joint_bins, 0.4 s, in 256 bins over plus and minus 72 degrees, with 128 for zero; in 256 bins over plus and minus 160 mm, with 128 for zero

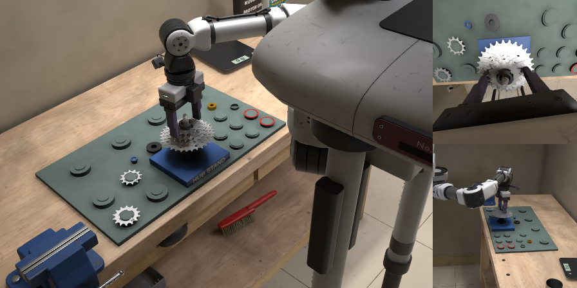R joints 64 100 -79 125 104 -93 53, 624 0 132, 0 1 -100, 16 -99 -1, 77. Torso joints 661. Base. Camera -149 628 840, 57 -54 -62, -71 -70 -6

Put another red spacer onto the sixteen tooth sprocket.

128 129 130 127 130 126 128 178 128 128 128 128
